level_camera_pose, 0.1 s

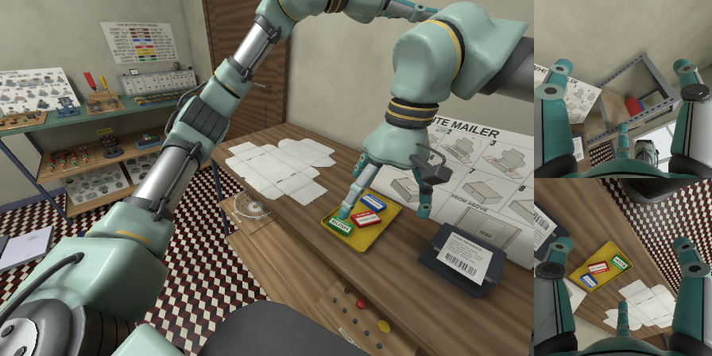R 208 257 285, 0 100 0, -87 0 49, 142, tips 0 -82 147, 71 41 147, -71 41 147. L 280 -66 462, 100 -5 6, -4 -99 -11, 142, tips 0 82 147, 71 -41 147, -71 -41 147. Base. Head 29 36. Camera 479, 0 60 80, 100 0 0
R552564321500600500413500549142t500500500i500500500m500500500 L570483365600495506496401489142t500500500i500500500m500500500 B500500500 E500500

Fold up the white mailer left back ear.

L569485369599500512502401487142
